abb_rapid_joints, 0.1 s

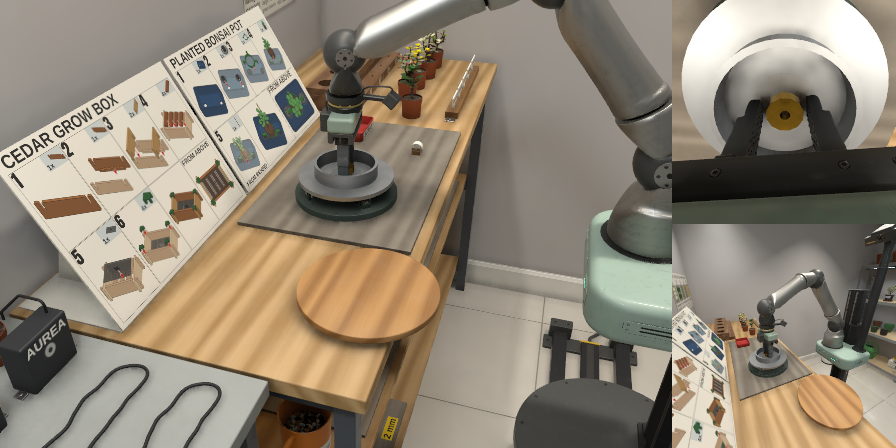R joints 3 33 19 84 -12 65 10, 605 99 73, 0 0 -100, -15 99 0, 39. Torso joints 418. Base. Camera 257 1136 636, 28 -80 -53, -95 -33 -2
MoveAbsJ [2.9,33.1,19.1,84.2,-11.6,64.5,9.8], vmax, fine, tool0;
g_MoveTo 39.2;
Set_torso [418.0];
Set_base [0.0,0.0,0.0];

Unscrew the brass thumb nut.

MoveAbsJ [-1.3,32.4,12.9,84.3,-7.8,64.2,33.7], vmax, fine, tool0;
